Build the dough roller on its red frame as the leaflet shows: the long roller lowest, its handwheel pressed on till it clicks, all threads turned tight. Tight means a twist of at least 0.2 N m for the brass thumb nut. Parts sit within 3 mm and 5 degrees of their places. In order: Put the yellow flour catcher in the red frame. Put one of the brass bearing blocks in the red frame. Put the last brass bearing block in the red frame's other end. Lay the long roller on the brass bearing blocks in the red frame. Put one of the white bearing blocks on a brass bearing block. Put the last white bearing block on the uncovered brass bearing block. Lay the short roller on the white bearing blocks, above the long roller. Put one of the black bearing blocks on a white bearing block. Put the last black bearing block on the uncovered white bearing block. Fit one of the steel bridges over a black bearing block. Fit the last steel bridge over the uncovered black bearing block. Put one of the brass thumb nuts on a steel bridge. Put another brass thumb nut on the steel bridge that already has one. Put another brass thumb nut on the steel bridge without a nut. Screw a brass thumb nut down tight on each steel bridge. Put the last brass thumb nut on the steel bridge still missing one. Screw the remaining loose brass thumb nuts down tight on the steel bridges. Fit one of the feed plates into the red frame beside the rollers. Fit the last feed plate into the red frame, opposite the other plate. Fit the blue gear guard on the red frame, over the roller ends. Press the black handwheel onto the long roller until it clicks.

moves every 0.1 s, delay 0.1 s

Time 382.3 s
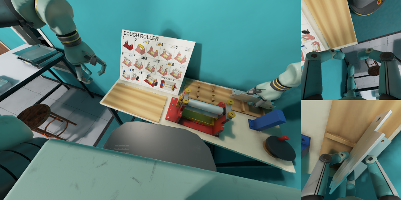C555 R645617331506599514541485590004t500486645i507504645m494503646e643541254 L438576337501600500487500401036t500526633i522487632m478487633e380516297

R499498497t500497500i503501500m497502500
R499497497t500486501i514508501m484509501
R498496497t500475501i525514501m473516500
R498496497t500464499i528516500m472516500
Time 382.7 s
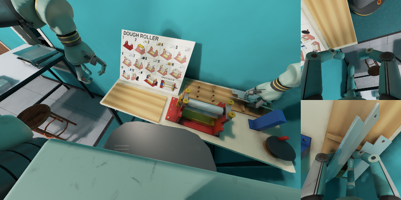C555 R645617330506599514541485590024t500475646i515508646m484509646e643541254 L438576337501600500487500401036t500526633i522487632m478487633e380516297

R498496497t500460496i530518499m475515500
R499497497t500462494i523514500m477514500
R499498497t500473494i513508500m486508500
R499498497t500500502m494504500
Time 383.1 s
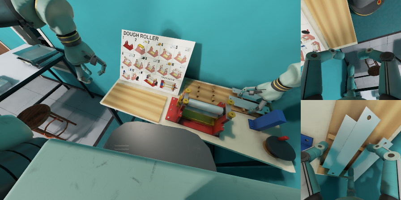C555 R644616330506599514541485590107t500426642i548528646m453527647e644541253 L438576337501600500487500401036t500526633i522487632m478487633e380516297

R499498497t500517505
R498498497t500519505
R498498497t500512502
R498498497t500505501
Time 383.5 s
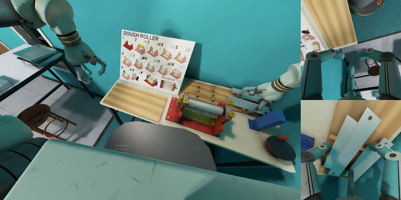C555 R644616329506599514541485590102t500439646i550529646m450529646e644541253 L438576337501600500487500401036t500526633i522487632m478487633e380516297

R499498497
R499498497
R499498497
R498498497
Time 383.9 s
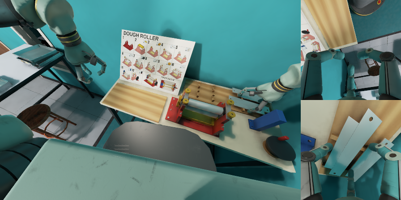C555 R644616329506599514541485590100t500442647i550529646m450529646e644541252 L438576337501600500487500401036t500526633i522487632m478487633e380516297

R498498497
R498498497
R498498497
R498498497
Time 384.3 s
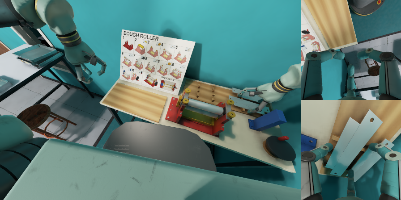C555 R644616328506599514541485590100t500442647i550529646m450529646e644541251 L438576337501600500487500401036t500526633i522487632m478487633e380516297

R499498497
R499498497
R499499497
R498499497
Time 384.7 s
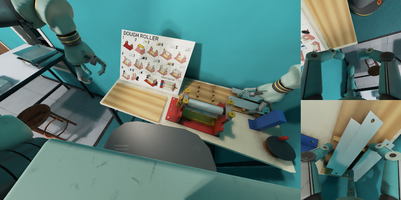C555 R643616327506599514541485590100t500442647i550529646m450529646e644541251 L438576337501600500487500401036t500526633i522487632m478487633e380516297

R498499496
hold
R499498496
R499498497
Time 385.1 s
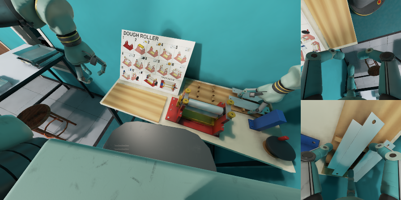C555 R643616327506599514541485590100t500442647i550529646m450529646e645541250 L438576337501600500487500401036t500526633i522487632m478487633e380516297

R499498497
R498498497
R498498497
R498498497
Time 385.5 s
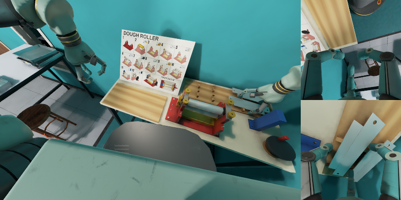C555 R643616326506599514541485590100t500442647i550529646m450529646e645541249 L438576337501600500487500401036t500526633i522487632m478487633e380516297

R499498497
R499497497
R499491498
R499485498
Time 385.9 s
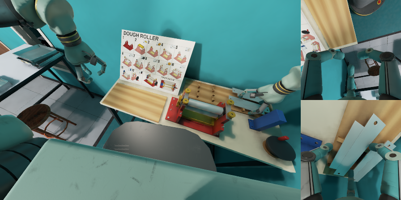C555 R642616325506599514541485590100t500442647i550529646m450529646e645541249 L438576337501600500487500401036t500526633i522487632m478487633e380516297

R499480499
R499478499
R499481499
R499486499
